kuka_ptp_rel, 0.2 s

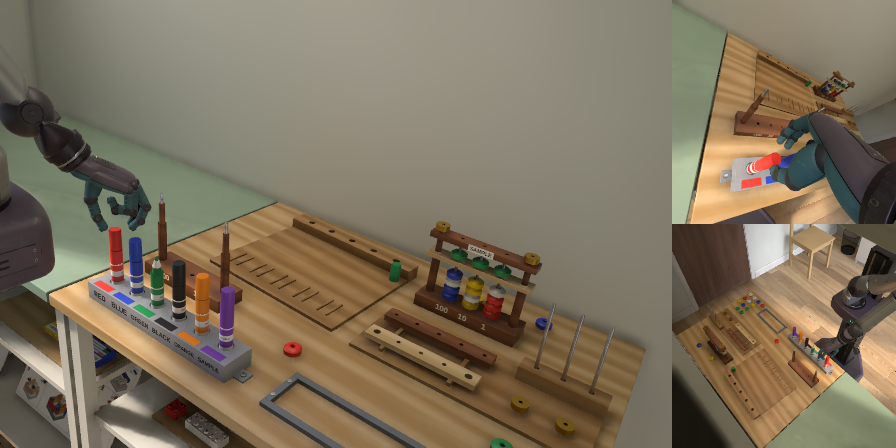R joints -85 48 -47 138 62 -6 18, 356 118 154, 3 -2 -100, 88 -47 3, 33, tips 15 23 124, 24 71 126, 7 71 125, -10 40 66, -22 39 59. Torso joints 762. Base. Camera -161 -701 616, 75 51 -42, 60 -79 11

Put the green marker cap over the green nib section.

PTP_REL {A1 12.56, A2 -3.57, A3 3.05, A4 -2.58, A5 -6.42, A6 -2.53, A7 -2.85}
GRIP(33.2)
SET_little({little_x 0.4, little_y -0.8, little_z 1.1})
